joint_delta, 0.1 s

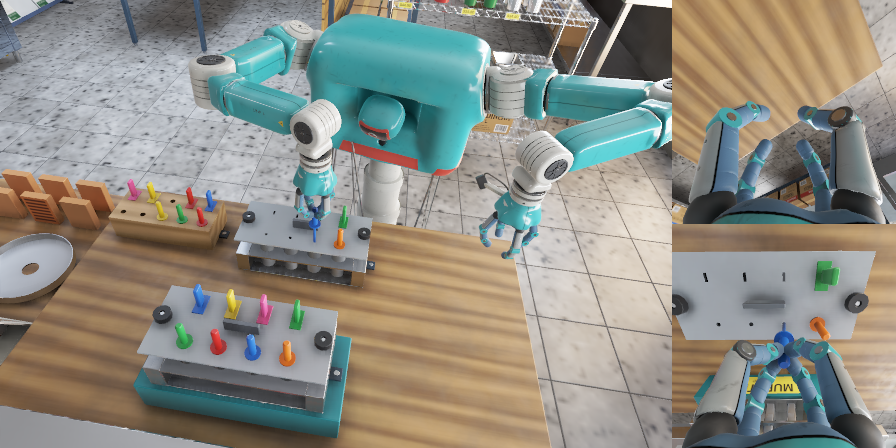R joints 93 31 -69 88 96 -95 19, 452 -43 191, -2 0 -100, 54 84 -1, 5, tips 0 -9 121, 9 0 121, 0 9 120, -9 0 120. L joints 95 90 -88 125 -76 80 -108, 369 340 183, 0 0 -100, -95 -33 0, 43, tips 0 28 123, 28 0 123, 0 -28 123, -29 0 123. Torso joints 412. Camera 1059 209 810, -67 -23 -70, -36 93 5

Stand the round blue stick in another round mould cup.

R474493485507475521503495t500526478i465500465m500465466r535500466 L500500500500500500500501t500500500i500500500m500500500r500500500
